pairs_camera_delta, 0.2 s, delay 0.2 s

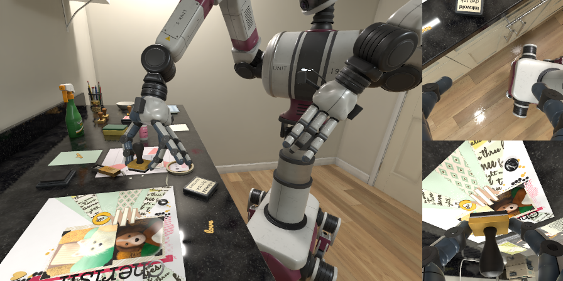R -158 45 492, -14 98 -11, 96 11 -27, 41, tips 0 -33 147, 23 103 128, 0 25 149, -23 104 128. L 208 -4 511, -47 73 50, 43 -31 85, 96, tips 0 58 145, 23 -100 131, 0 -57 146, -23 -100 131. Camera 341, 4 -93 -36

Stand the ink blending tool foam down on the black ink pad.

R: position x=-95 y=-6 z=+32 rotation rx=-0.5 ry=+14.5 rz=+6.4 grip=-14 thumb thumb_x=+0 thumb_y=+5 thumb_z=-1 index index_x=+0 index_y=-1 index_z=+1 middle middle_x=+0 middle_y=-8 middle_z=-2 ring ring_x=+0 ring_y=+0 ring_z=+0 | L: position x=+0 y=+0 z=+0 grip=-1 thumb thumb_x=+0 thumb_y=+0 thumb_z=+0 index index_x=+0 index_y=-2 index_z=-2 middle middle_x=+0 middle_y=+0 middle_z=+0 ring ring_x=+0 ring_y=-2 ring_z=-2
